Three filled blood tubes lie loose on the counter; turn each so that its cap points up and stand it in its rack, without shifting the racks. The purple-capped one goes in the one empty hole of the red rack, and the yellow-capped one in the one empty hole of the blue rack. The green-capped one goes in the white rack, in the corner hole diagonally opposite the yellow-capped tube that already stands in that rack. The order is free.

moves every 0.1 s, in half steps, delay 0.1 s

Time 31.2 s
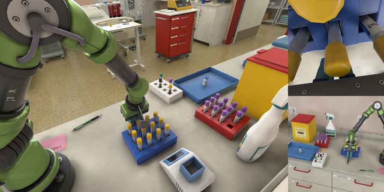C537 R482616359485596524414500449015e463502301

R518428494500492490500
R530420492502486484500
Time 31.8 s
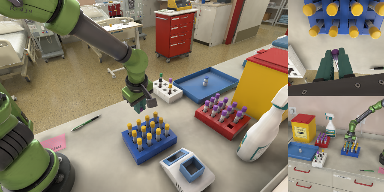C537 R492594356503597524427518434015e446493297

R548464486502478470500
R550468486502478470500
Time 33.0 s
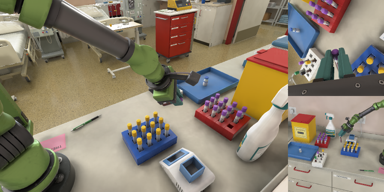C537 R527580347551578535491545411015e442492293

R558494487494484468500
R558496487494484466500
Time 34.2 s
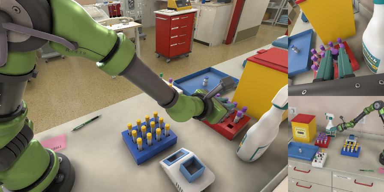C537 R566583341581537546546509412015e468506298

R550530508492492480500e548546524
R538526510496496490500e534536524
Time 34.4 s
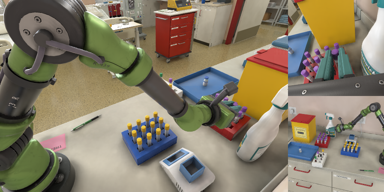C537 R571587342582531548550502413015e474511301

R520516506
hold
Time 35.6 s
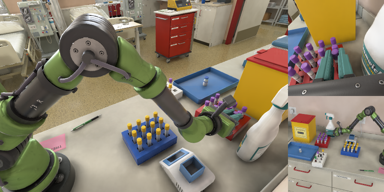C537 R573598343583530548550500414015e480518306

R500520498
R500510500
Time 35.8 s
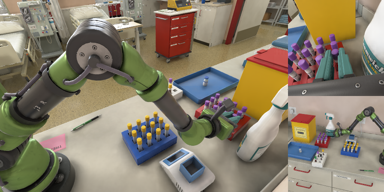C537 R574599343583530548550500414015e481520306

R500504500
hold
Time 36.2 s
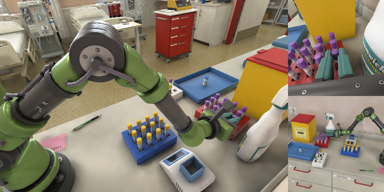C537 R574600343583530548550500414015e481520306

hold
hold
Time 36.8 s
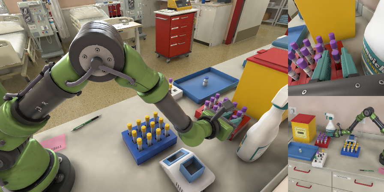C537 R574598343583530548550500414025e480519306

R500448500
R500438500500500500540
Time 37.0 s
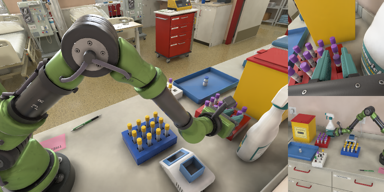C537 R574591343583530548550500414025e478516306

R500434502500500500540
R500438502500500500540
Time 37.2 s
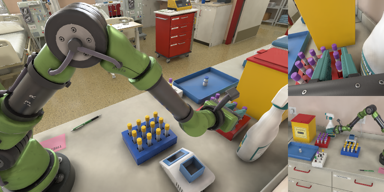C537 R574586343583530548550500414032e474512306

R500448500500500500540
R500462498500500500540
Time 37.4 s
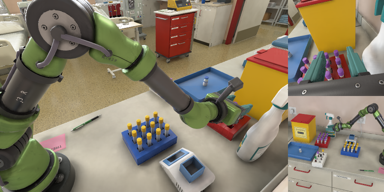C537 R573579343583530548550500414065e471509306

R502480500500500500534
hold
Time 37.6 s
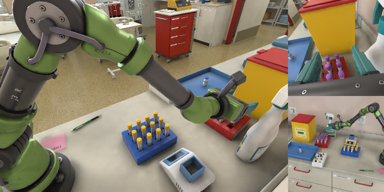C537 R574577343583530548550500414065e470508305

R500500500
hold
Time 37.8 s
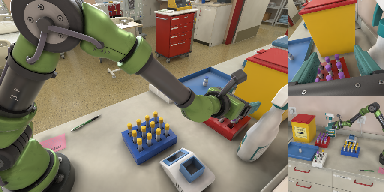C537 R574577343583530548550500414090e470508305

hold
R500500500
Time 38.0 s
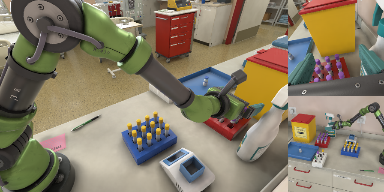C537 R574577343583530548550500414094e470508305

hold
hold
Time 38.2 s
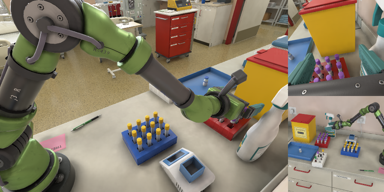C537 R574577343583530548550500414094e470508305

hold
hold
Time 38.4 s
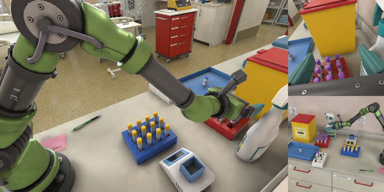C537 R574577343583530548550500414094e470508305

hold
hold
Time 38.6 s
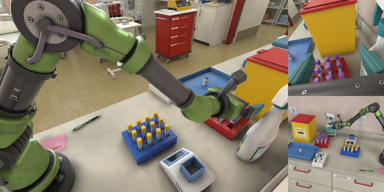C537 R574577343583530548550500414094e470508305

hold
hold
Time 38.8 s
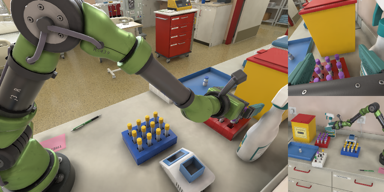C537 R574577343583530548550500414094e470508305

hold
hold
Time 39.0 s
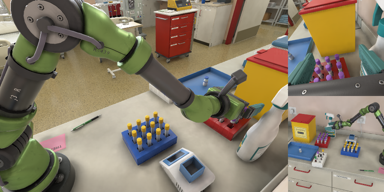C537 R574577343583530548550500414094e470508305

hold
hold
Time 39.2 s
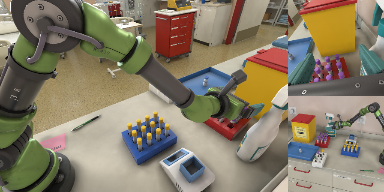C537 R574577343583530548550500414094e470508305

hold
hold
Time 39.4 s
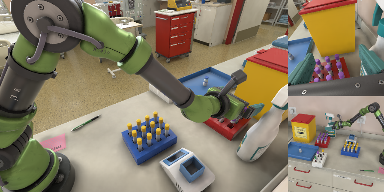C537 R574577343583530548550500414094e470508305

done
